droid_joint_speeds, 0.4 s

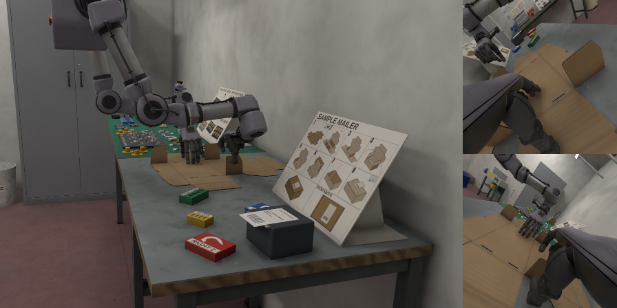R joints 17 9 79 67 -96 -86, 468 -151 80, 0 37 -93, -2 93 37, 33, tips 15 13 111, 24 80 112, 5 44 75, -11 40 66, -27 38 60. L joints 3 -6 93 32 -95 -87, 390 122 15, 1 -3 -100, 0 100 -3, 96, tips 16 10 123, 26 -106 124, 5 -107 125, -16 -107 122, -39 -101 104. Torso joints 581. Base. Camera -48 -1474 420, 36 91 -23, 93 -36 3

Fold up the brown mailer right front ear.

[-0.36, 0.42, 0.21, 0.27, 0.07, -0.13, 0.65, 0.000, 0.000, 0.000, 0.000, 0.000, 0.000, 0.000, 0.000, 0.000, 0.000, 0.000, 0.000, 0.000, 0.000, 0.000, 0.00, 0.00, 0.00, 0.00, 0.00, 0.00, 0.10, 0.000, 0.000, 0.000, 0.000, 0.000, 0.000, 0.000, 0.000, 0.000, 0.000, 0.000, 0.000, 0.000, 0.000, 0.000, 0.000, 0.000, 0.000, 0.000]
